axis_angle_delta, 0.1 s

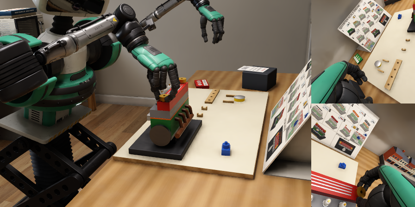R 464 -120 978, 3 -1 -100, 97 -24 3, 17, tips 13 31 124, 25 63 125, 7 63 125, -10 40 59, -21 40 53. L 458 472 1022, 0 0 -100, -86 51 0, 35, tips 16 -22 124, 23 -72 125, 6 -72 125, -9 -40 66, -21 -39 60. Base. Camera 759 -907 1256, -35 87 -34, 93 36 -6

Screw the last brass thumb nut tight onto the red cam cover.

right position: 0.0 0.0 0.1; rotation: 0.02 -0.01 -1.00 16.3; gripper: 0.2; thumb: 0.5 2.7 -1.1; index: -0.3 -1.4 -0.5; middle: -0.2 -1.3 -0.6; ring: 0.0 0.1 -0.2; little: 0.0 0.0 -0.1
left position: 0.0 0.0 0.0; gripper: 3.5; thumb: 0.0 0.0 0.0; index: 0.0 0.0 0.0; middle: 0.0 0.0 0.0; ring: 0.0 -0.1 0.0; little: 0.0 0.0 0.0
base: 0.0 0.0 0.0
